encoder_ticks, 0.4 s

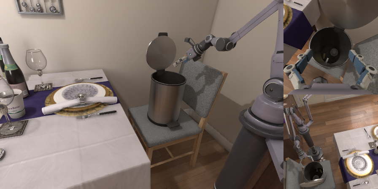R joints 50 20 137 24 53 143, 411 -367 188, 64 -25 -73, -36 -93 0, 106. Camera 271 641 504, 31 -81 -49, -92 -38 6
2615,2280,3609,2322,2654,3674,106

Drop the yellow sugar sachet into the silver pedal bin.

done
